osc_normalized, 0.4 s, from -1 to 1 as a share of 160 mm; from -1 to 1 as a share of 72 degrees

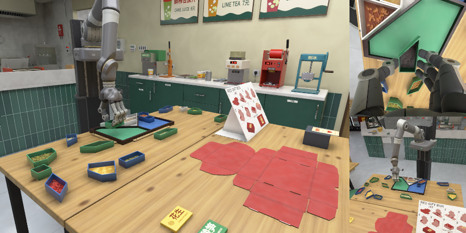R 531 -60 94, 3 1 -100, 87 50 3, 44, tips 0 -34 176, 30 33 178, 0 33 178, -30 33 178. Base. Camera 1636 -419 448, -79 54 -28, 56 83 2

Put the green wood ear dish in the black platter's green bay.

[-0.486, -0.177, -0.033, 0.003, -0.001, -0.117, 0.62, 0.000, 0.000, 0.000, 0.000, 0.000, 0.000, 0.000, 0.000, 0.000, 0.000, 0.000, 0.000, 0.000, 0.000, 0.000]
